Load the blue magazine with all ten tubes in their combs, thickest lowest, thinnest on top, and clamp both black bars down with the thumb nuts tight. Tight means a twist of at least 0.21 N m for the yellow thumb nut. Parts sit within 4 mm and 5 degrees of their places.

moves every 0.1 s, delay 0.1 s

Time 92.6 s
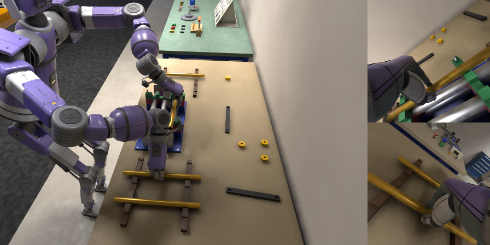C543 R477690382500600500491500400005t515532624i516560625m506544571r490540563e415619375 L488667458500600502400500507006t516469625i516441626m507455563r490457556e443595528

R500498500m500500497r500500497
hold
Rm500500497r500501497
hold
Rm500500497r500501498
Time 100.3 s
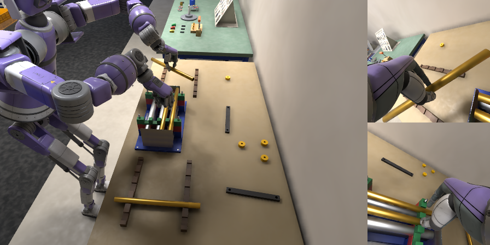C543 R478653437500600500592500462017t516524624i515570626m506543569r490540564e422600379 L482653514500600501426501432005t515467624i515439626m507455563r490457556e429588563

R497515437499528501500r500500502e481507477 L485502438499527501500e515499475
R498517438499527501500m500500502e482507480 L486502439499527500500e514499474
R498517439500527500500m500500502e483506482 L487501440499527500500e514500471
R498517440500527500500m500500502e484506484 L486502441500526501500e513501470
R498517437499528500500m500500502e485506487 L486500443499525500500e512500469
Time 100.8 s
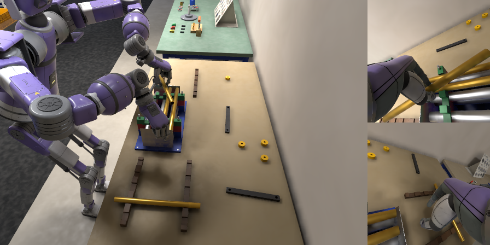C543 R476661402500600501560501420018t516524624i515570626m506543572r490540566e412603367 L474655480500600501403500477005t515467624i515439626m507455563r490457556e437588549

R498517439499527500500m500500502e487506490 L488501450499522500500e509500473
R497517440499526500500m500501502e489506492 L492501464499516500500
R497516440499526500500e491506494 L495500477499510500500
R497516442500526500500e495506497 L497500489499505500500
R498514450500522499500e499505500 L499500497
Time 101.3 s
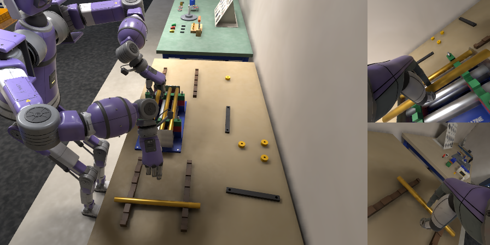C543 R475670368499600500513500401018t516524624i515570626m506544574r490540566e405606361 L469655459500600501400500509005t515467624i515439626m507455563r490457556e442588535

R499510463499517499500
R499506477499511500500
R500503489
hold
R500500500
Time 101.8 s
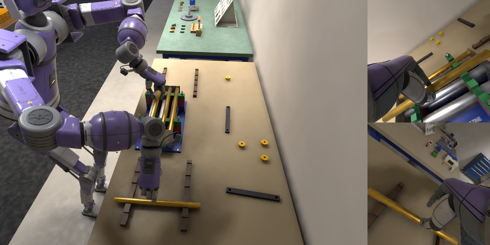C543 R474674354500600500491500400018t516524624i515570626m506544574r490540566e405608362 L469655459500600500400500509005t515467624i515439626m507455563r490457556e442588535

hold
hold
hold
R500508501 L501507500501500500500
R500518501 L501515499
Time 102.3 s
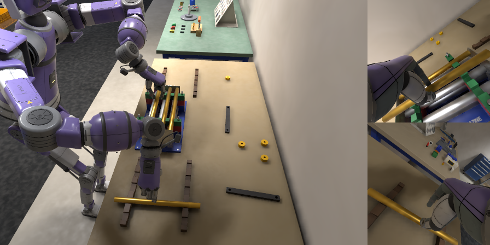C543 R474675354500600500491500400018t516524624i515570626m506544574r490540566e405608362 L469655459500600500400500509005t515467624i515439626m507455563r490457556e442588535

R500525500 L500519499
R500527500t500502500i500496499 L500519500
R500524500t500504500i500494499 L499515500
R500518500i500495500 L499509500
R500509500t499504500 L500505500
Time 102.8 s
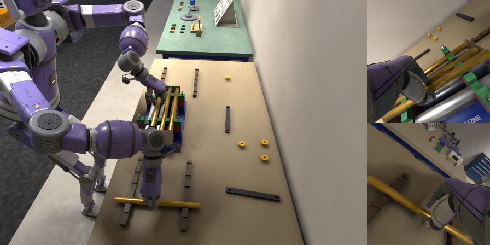C543 R474688354500600500491500400014t516526624i515566625m506544574r490540566e406614365 L469665459500600501400500509005t515467624i515439626m507455563r490457556e442594534

R500504500t499503500i500497500 L500505500
Rt499503500i500495500 L500503500
Rt500503500i500495500
Rt500504500i500495500
Rt500501500i500498499
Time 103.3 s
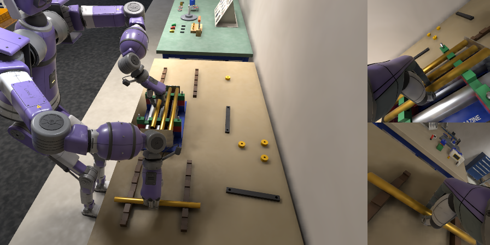C543 R474689354500600500491500400008t515530624i515562626m506544574r490540566e407615365 L469667459500600501400500509005t515467624i515439626m507455563r490457556e442595533

Rt501506498i501493497m500500499r500500499
Rt501512496i502487495m500500497r500500497
Rt502516495i503485495
Rm500500497r500500497
R500498501m500500497r500500497 L500500500
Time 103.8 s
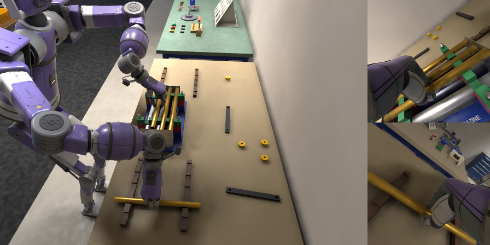C543 R474689354500600500491500400006t515531624i516560625m506544572r490540563e407615365 L469667459500600501400500509005t515467624i515439626m507455563r490457556e442595533

R500490501m500500497 L500503500
R500479501m500500497r500500497e498487493 L500507500t502489497i502512496
R499464503500499500500e496480489 L500506500t501496499i501504499e500500498
R499451508500497500500i501486495m500500497r500501497 Lt500500499i500499500
R498444518500492500500 L500499500t500501500i500498500
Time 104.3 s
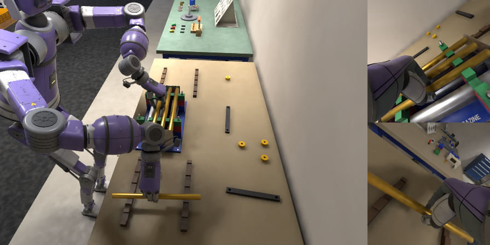C543 R474678355500600500492500400006t515531624i517560625m506544568r490540559e406610363 L469669459500600501400500509006t515468624i516439626m506455563r490457556e443596533

R496447529501488500500 L500497501t500501500i500498500
R494456541501483501500m500500497r500501498 L500489503500501500500t500502500i500497500
R494467551500478501500e500486498 L501481507500502500500t500503500i499497500
R493479559500475500500e504490502 L506475521500504500500t500502500m500501503r500501503
R492489564500473500500m500501499r500501499e508496506 L510471536500507500500t500502500i500498500m500501504r500501505
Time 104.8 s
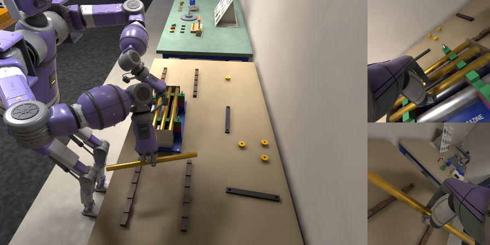C543 R471654376501600500523500403006t515531624i516560625m507544564r490542556e403601358 L470663461500600501401500511012t515472624i515435626m506455563r490457556e442593535

R492496564500473501500e512499509 L513477550500509500500t500505500i500495500m500503506r500501505
R492500564500473501500e515501512 L515485558500511501500i500496500m500500507r500501506
R492502565501473501500e517503515 L517490562500512501500m500500505r500501505
R492502563501473500500e518503518 L516492561500511500500t500501500r500501504
R491502564501472500500e520503521 L517493562500511500500m500500502
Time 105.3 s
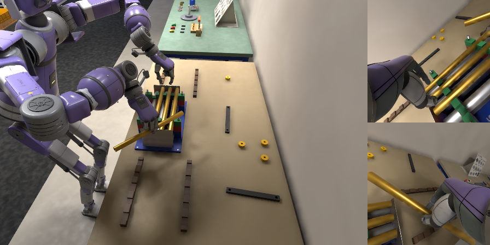C543 R467653411500600500568500426006t515531624i516560625m507545563r490543555e409600364 L478653491500600501405500530018t515477624i515429626m507457571r490459564e429586563

R491501563501473500500e520502522 L516493561500512500500m500500502
R492502562500474500500e521502526 L515494557500511500500m500500502
R492502563500473501500e521502528 L514494552500510500500m500499502
R492502559501475501500e519502529 L511496539500507500500
R494501552501478500500e516501526 L507498525500505500500
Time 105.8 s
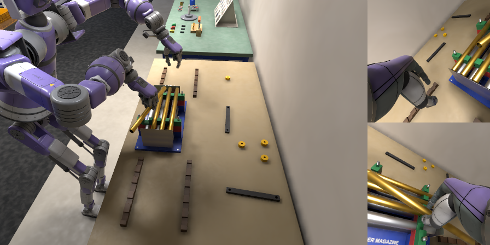C543 R462655445500600499595500469006t515531624i516560625m507545563r490543555e421602377 L486650521500600500412500548019t515477624i515429626m507457574r490460566e411586581

R496500539501483500500e511500519 L504498511
R497500524501490500500e507500513 L501499503
R498500511501495500500
hold
hold
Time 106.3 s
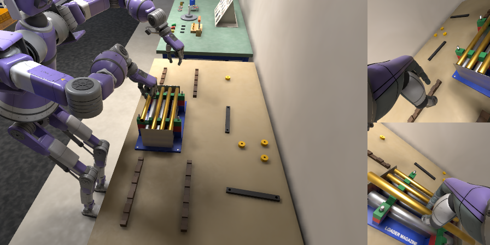C543 R461655460500600500600500491006t515531624i516560625m507545563r490543555e427602387 L488649525500600500414500550019t515477624i515429626m507456574r490460566e409587583

hold
hold
hold
R500507500499500500500
R500515500
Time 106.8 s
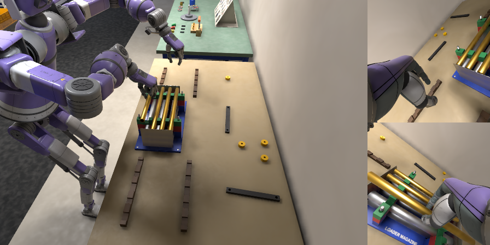C543 R461655460500600500600500491006t515531624i516560625m507545563r490543555e427602387 L488649525500600500414500550019t515477624i515429626m507456574r490460566e409587583

R499519500
R500519500
R500515500
R500509500
R500506500
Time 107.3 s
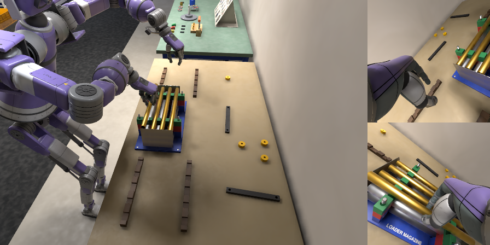C543 R461665460500600499600500491006t515531624i516560625m507545563r490543555e426608388 L488649525500600500414500550019t515477624i515429626m507456574r490460566e409587582

R500505500
hold
R500500500
hold
hold
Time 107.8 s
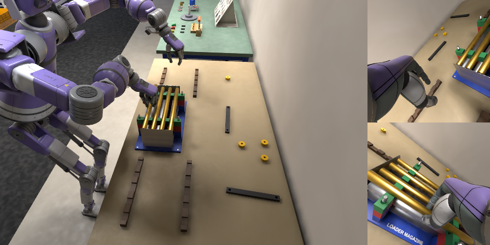C543 R461667460500600499600500491006t515531624i516560625m507545563r490543555e426609388 L488649525500600500414500550019t515477624i515429626m507456574r490460566e409587582

R500503500t500515495
R500506500t500511497i502490497 L500500499
R500505500t500504499i500496499 L498501491
R499504500t501500500i500501500 L497502481500499500500
R500501500t501499500i500501500 L495502468500496500500
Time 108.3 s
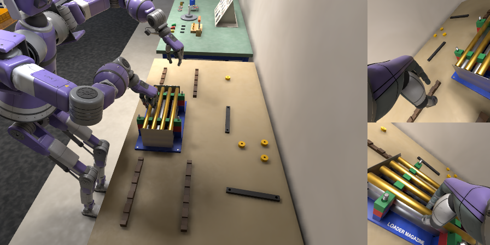C543 R461669460500600499600500491007t515531624i515561625m507545563r490543555e426610388 L487649523500600500413500550019t515477624i515429626m507456574r490460566e409587582

R500498500500499500500t501498500i500502500 L492503456500494500500
R500490499t500498500e501490499 L490503446500492500500e528494476
R501481497499498500500t500498500 L490503442500489500500e533492468
R504472488499494500500t500499500i500502500m500500502r500499503 L491503445500485500500
R507468477498489500500t500499500i500503500m500498506r500499505 L492503453500484500500
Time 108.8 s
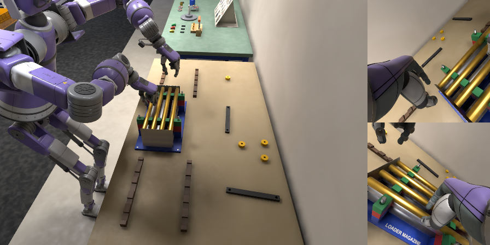C543 R461663459500600498600500494011t515528624i516563625m507545563r490543555e426606387 L482651497500600501407500536019t515477624i515429626m507456574r490460566e422584571

R513474463497481500500t500496500i500507500m500499504r500499506 L493502463500485500500
R516485451496474500500m500499507r500499506 L496501477499488500500
R519493444495470499500t500496500r500499505 L498500489
R518499445495471498500m500500506r500499504e461489461 L499500497500498500500
R518500446496471498500m500500502e465490470
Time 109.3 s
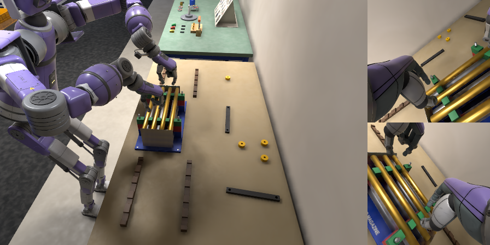C543 R469654435503600492593500537018t515524624i516570625m507543572r490541564e411597365 L480652483500600500401500517019t515477624i515429626m507456574r490460566e432585557

R518500447496471497500m500500502e470493477
R517500449496473497500
R515500451497475497500
R515501453497475496500
R516505452497474496500
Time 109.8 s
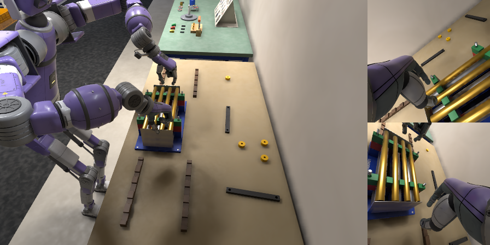C543 R478653406514598489564500577019t515523624i516570625m507543574r490540566e397594354 L480652483500600500401500516019t515477624i515429626m507456574r490460566e433585557

R516511452498474496500e503519503
R515523454498475496500
R512534461498479497500
R509540473498485497500
R505540485499492498500
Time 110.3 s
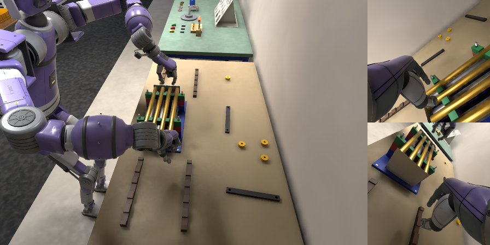C543 R486665383524597495525499597019t515523624i516570625m507543574r490540566e400604357 L480652483500600500401500516019t515477624i515429626m507456574r490460566e433585557

R502531493499497499500
R501519497 L500500500
R500509500
hold
hold
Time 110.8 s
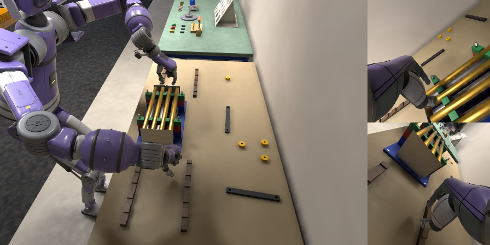C543 R487677380525597495520500598019t515523624i516570625m507543574r490540566e403612361 L480652483500600500401500516019t515477624i515429626m507456574r490460566e433585557

hold
B504499500
B513498500
B525497500
B536495500
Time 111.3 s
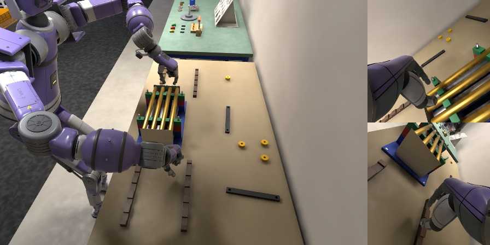C543 R490677379526596495520500598019t515523624i516570625m507543574r490540566e405612360 L483651482500600500401500516019t515477624i515429626m507456574r490460566e435585556

B546494501
B554493501
B559492500
B562491500
B564491501
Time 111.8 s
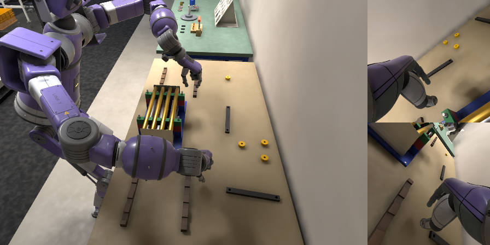C543 R518677373526597495520500598019t515523624i516570625m507543574r490540566e431612354 L511652476500600500401500516019t515477624i515429626m507456574r490460566e460585551

B562491501
B558492500
B553493500
R499499500 B546494501
B537495501
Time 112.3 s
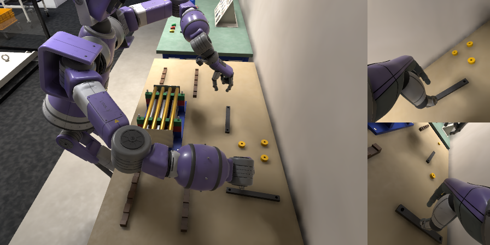C543 R551677366525597495520500598019t515523624i516570625m507543574r490540566e464612347 L543652468500600500401500516019t515477624i515429626m507456574r490460566e493585543

B527496500
B515498500
hold
hold
hold
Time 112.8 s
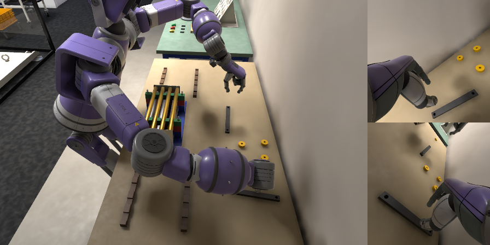C543 R561677364525597495520500598019t515523624i516570625m507543574r490540566e477612344 L553652466500600500401500516019t515477624i515429626m507456574r490460566e505585540

hold
hold
hold
hold
L499507500
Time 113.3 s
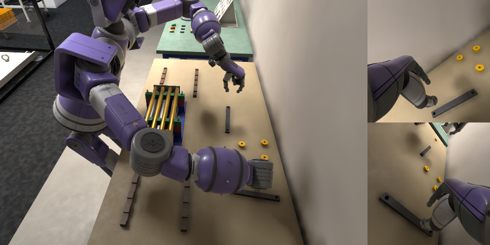C543 R560677364526597495520500598019t515523624i516570625m507543574r490540566e476612344 L553652466500600500401500516019t515477624i515429626m507456574r490460566e505585540

L500517499
L500529499
L499537499
L499540499e504520494
L499539498e504519493
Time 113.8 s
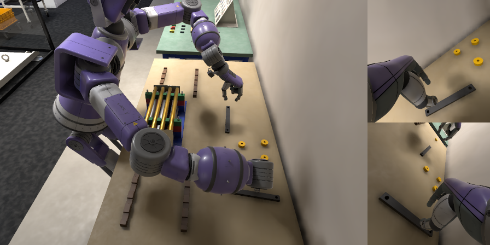C543 R560677364525597495520500598019t515523624i516570625m507543574r490540566e476612344 L552666466500600500401500516019t515477624i515429626m507456574r490460566e506592539

L499529499
L500519499500501500500
L500509500
hold
L500500500
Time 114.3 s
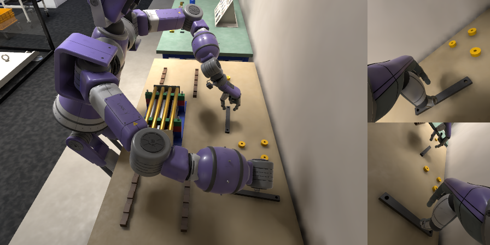C543 R560677364526597495520500598019t515523624i516570625m507543574r490540566e476612344 L552677466500600500401500517019t515477624i515429626m507456574r490460566e508599537

hold
R500502500 L500501500
R499509499 L500508500
R498517499 L500517500
R498524499 L500525500
R498527498t500502500i500498500 L501528500500500499500t500497500i500504500e501515494
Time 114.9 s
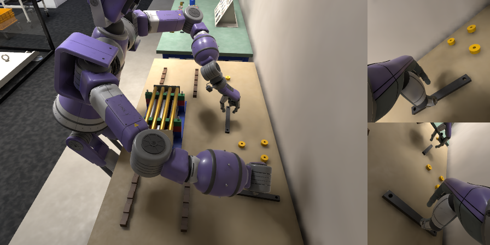C543 R560682364525597495520500598019t515523624i516570625m507543574r490540566e476614345 L552682465500600500401500517019t515477624i515429626m507456574r490460566e508601536

R499524499t500504500i500495500 L500524500t500495500i500506500e501512494
R500518500t500504500 L500518499i500506500
R500510500t500504500i500495500 L500510500t500496500i500506500
Rt500504500i500495500 L500503500t500496500i501506500
Ri500495500 Lt500496500i501506500
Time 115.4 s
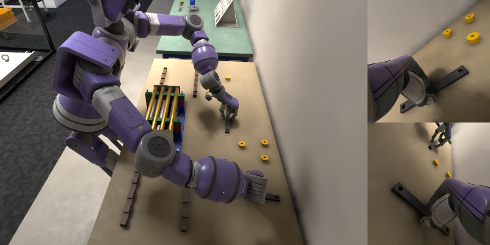C543 R560692363526597495520500598011t515528624i516565626m507543574r490540566e478619349 L552692465500600500401500517010t515471624i515437626m507456574r490460566e508608533

Rt500504500i500495500 Lt500501500i500502500
Rt500499500i500499500 Lt500494498i501508497m500500499
R499499500t500505499i501493498m500500499r500500499 L499499500t501488496i502514495m500500497r500500497
R498493502t501512496i502487495m500500497r500500497 L498492500500503500500t502482494i503517493
R496485507t501517495i502483494 L496483500500507500500i503516494m500500497r500500497
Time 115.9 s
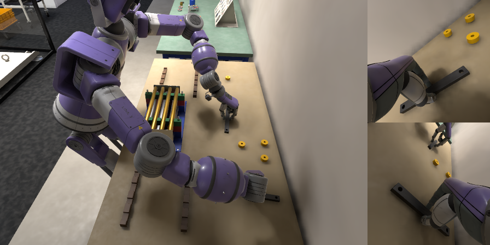C543 R559692363525597495520500598008t515529624i516561625m507543574r490540565e478619348 L552692465500600500401500517007t515470624i516440625m507456572r490460564e508608534

R489476517500499500500m500500497r500500497 L491474500500514500500m500500497r500500497
R482471527t501517495m500500497r500500497e481480479 L487469500500522500500m500500497e493472519
R476468535501498500500m500500497e480478480 L484467500500528500500m500500497r500500497e491467520
R473470540501497500500m500500497r500500497 L481470501500531501500e490466517
R472472543 L481472501500532501500m500500497r500499497e490466514
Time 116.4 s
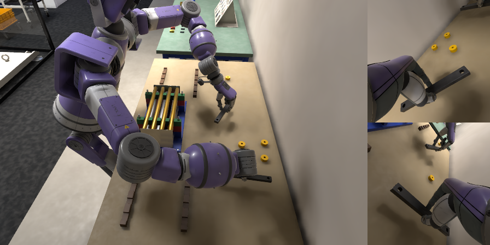C543 R551678377526596495518500598006t515531624i516560625m507544569r490540561e470611339 L546677465501600500415500552006t515469624i517440625m507456568r490460560e505596542

R472474545500498501500i503484494m500500497r500501497 L481474500500532501500e490471512
R472475544501497501500 L482475500500532501500m500500497r500499498e491476508
R473476541501497500500m500500497r500501498 L483477500500530501500e492478506
R473476541501497500500 L484477500500530500500m500499498r500499499e492490508
R473478541m500501498r500501499 L483478500500529501500e493506510
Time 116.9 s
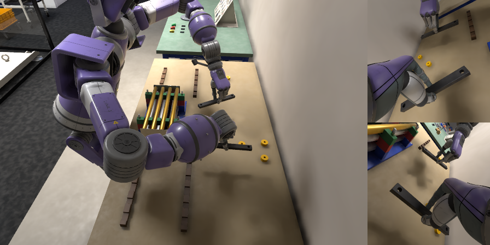C543 R536664400526596497513500599006t515531624i516560625m507544565r490542557e464603335 L536663466500600501458500591006t515469624i517440625m507456564r490459557e500582548

R474478540500498501500 L483478499500529501500e495508508
R476478537500498500500 L484478499499528501500
R482483529501498500500 L488483500500522501500
R487489520 L491490500500515501500
R493494511 L495494499500508501500
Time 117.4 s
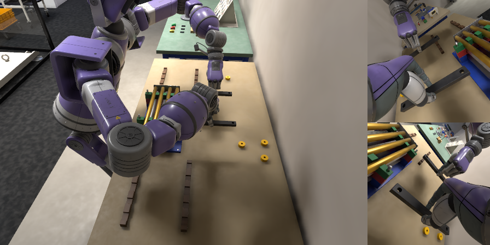C543 R523653419526596498510499600007t515531624i516560625m507545564r490542556e467600336 L528653466500600500504499600007t515469624i517440625m507455563r490458556e497584551

L498497500
hold
R500500500 L500500500500500500500
hold
Lt503483495m500500499r500499499 B496501500
B486503500
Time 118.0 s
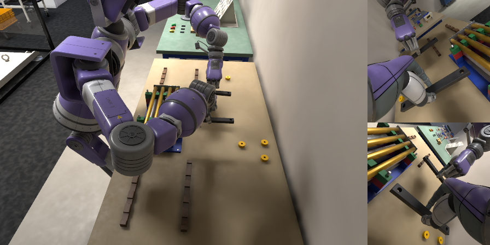C543 R522652421526597498510499600007t515531624i516560625m507545564r490542556e469600337 L527652466500600500509500600007t515469624i517440625m507455563r490458556e497585551

B472506500
Rt503517495m500500499r500501499 B459508500
B449511500
B443512500
B442512499
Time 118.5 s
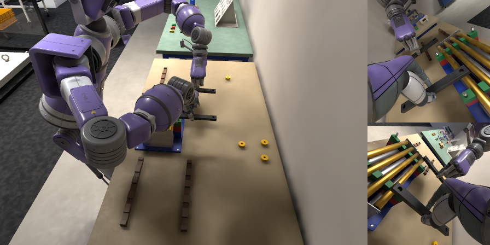C543 R503652427526597498510499600007t516531624i516560625m507545563r490543555e452600342 L507652472500600500509500600007t516470624i517440625m507455563r490457555e481585556

B444512499
B448511500
B454510500
B464508500
B478505500
